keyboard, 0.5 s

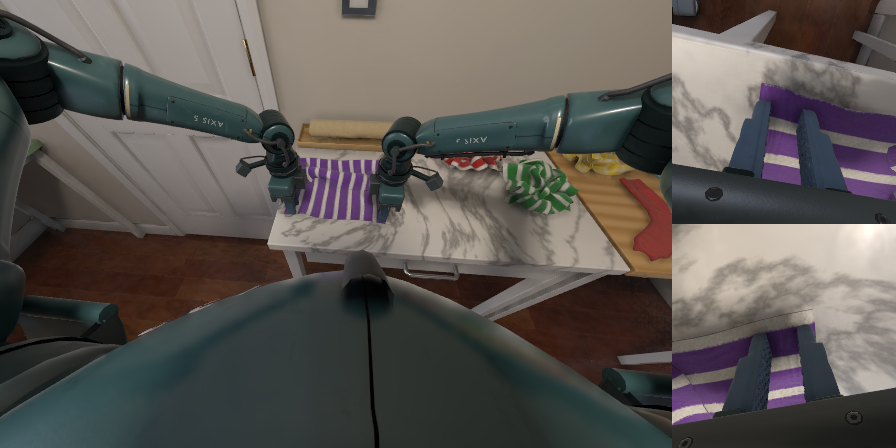R 118 447 355, -1 100 -1, -11 -1 -99, 22. L -112 447 380, 1 100 0, 10 0 99, 22. Base. Head 6 54. Camera 1301, 0 81 58, 100 0 0

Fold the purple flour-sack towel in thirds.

R> d1 r1 w5 x11 L> d1 w5 x8
